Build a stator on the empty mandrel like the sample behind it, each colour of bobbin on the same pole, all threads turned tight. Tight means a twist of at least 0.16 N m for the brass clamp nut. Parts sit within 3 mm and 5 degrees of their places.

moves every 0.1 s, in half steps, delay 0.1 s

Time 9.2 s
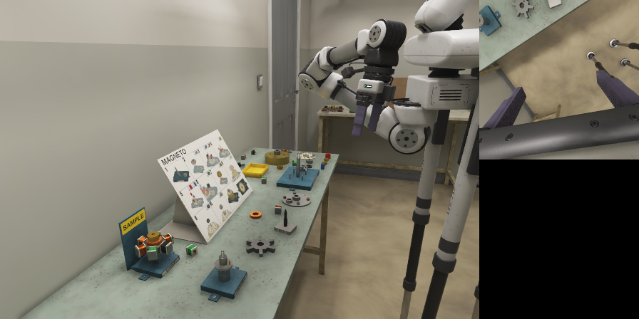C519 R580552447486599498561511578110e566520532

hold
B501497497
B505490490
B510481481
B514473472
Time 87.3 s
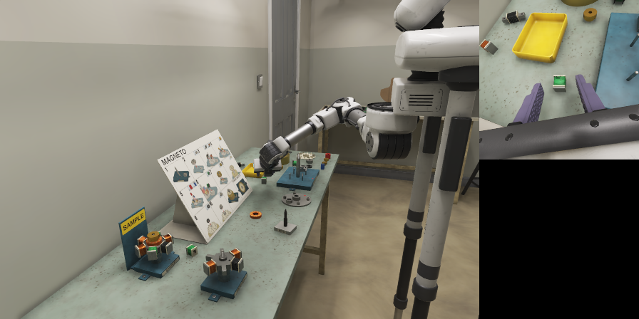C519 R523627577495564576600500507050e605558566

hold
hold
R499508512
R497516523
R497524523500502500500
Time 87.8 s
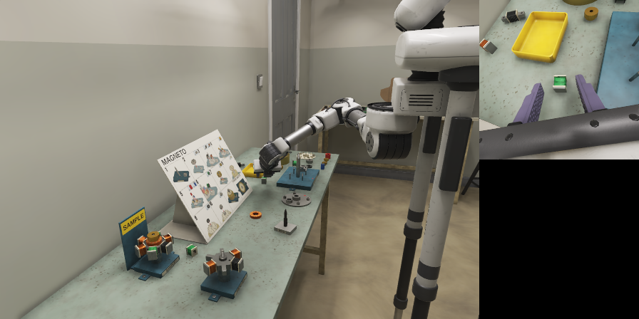C519 R523629578495564576600500507050e605558566

R498526514
R498526505
R500528500
R500524500
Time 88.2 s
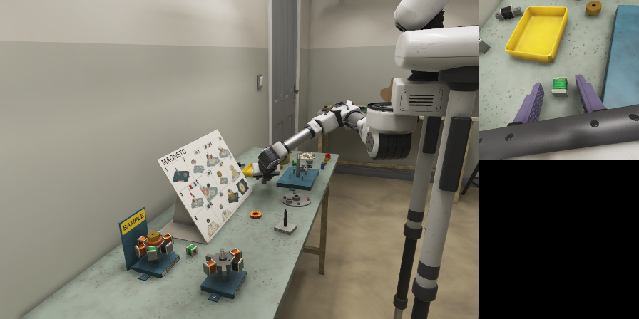C519 R522634581496564577600500506050e604562566

R499518503
hold
hold
hold
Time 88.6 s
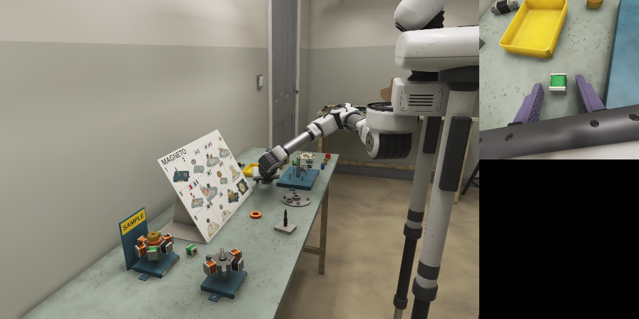C519 R522637581496564577600500506050e604564566

R502500499500500500460
R502500499500500500460
R500500500500500500460
R500500500500500500460
R500500500500500500468
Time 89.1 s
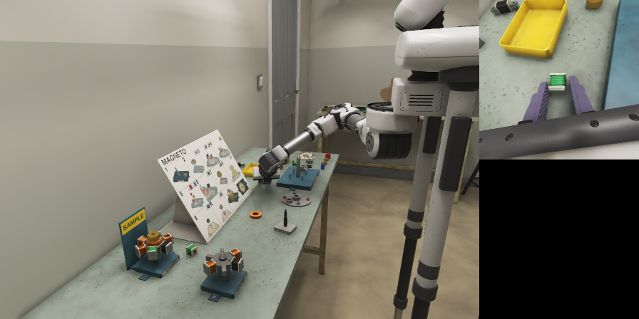C519 R522637581496564577600500506025e604564566

hold
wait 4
R500494500
R500484496
R503466481498498501500
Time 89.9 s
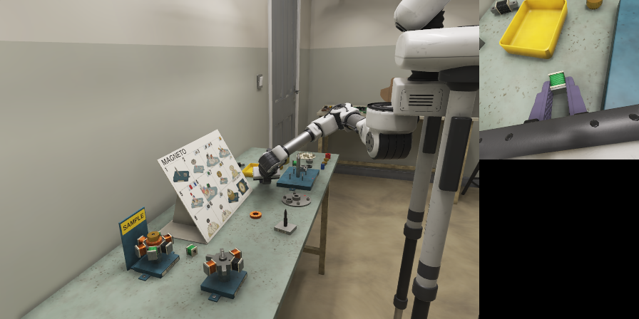C519 R522637581496564577600500506021e604564566

R502452460496496500500
R492444433488484499500
R480448410481470496500
R469458406476456491500
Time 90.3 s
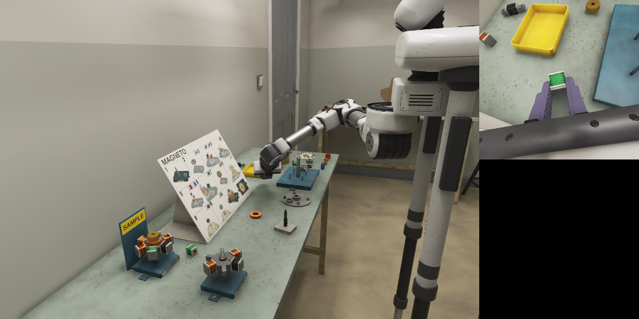C519 R522628573492567573599500511021e606559566

R465466411477446488500
R460472415482436488500e518470496
R458476416488430492500e517472495
R458478416497428497500e513476494
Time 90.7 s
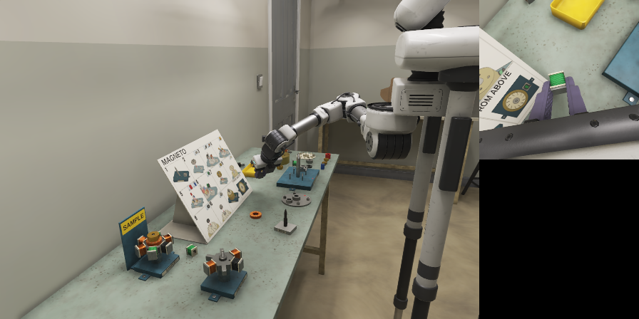C519 R515620554473579555588497547021e608552565

R457480414504430500500
R456482410512430501500
R455484408516430502500
R458488405520432496500e457472493
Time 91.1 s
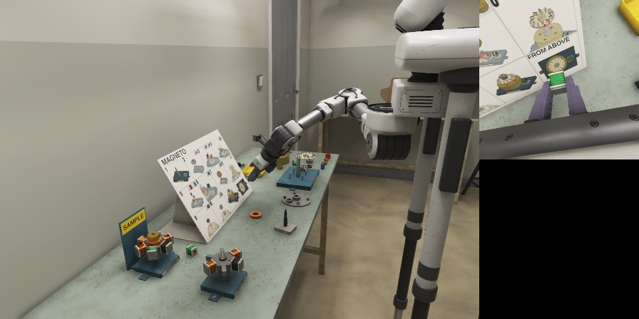C519 R506616535450578538553493584021e608548564

R460492404522434490500e442458488
R461494403523432488500
R464496404526432489500
R466498404526432490500e435500487
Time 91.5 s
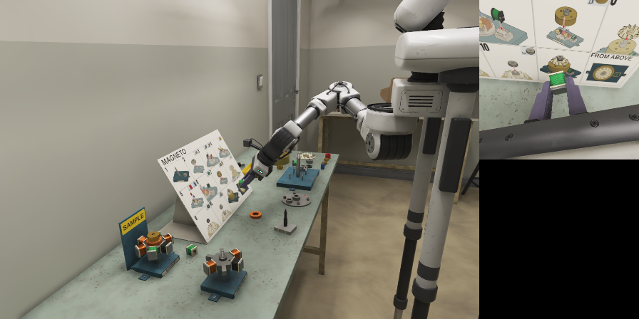C519 R498614515440577522506477597021e597541562

R465502402524432489500e436508489
R468504403518432486500e437510486
R473506405512434482500e440508483
R479508409503434477500e446506482
